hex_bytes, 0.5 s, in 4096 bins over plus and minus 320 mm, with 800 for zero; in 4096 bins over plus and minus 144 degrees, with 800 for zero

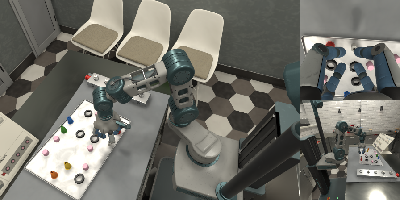R -136 892 478, 0 100 1, -93 0 -37, 33, tips 0 -26 158, 26 0 157, 0 26 158, -26 0 157. Base. Camera 993, 4 79 61, 100 -5 0

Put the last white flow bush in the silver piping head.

83682B825800800800C9F800800800800800800800800800800800800800800800
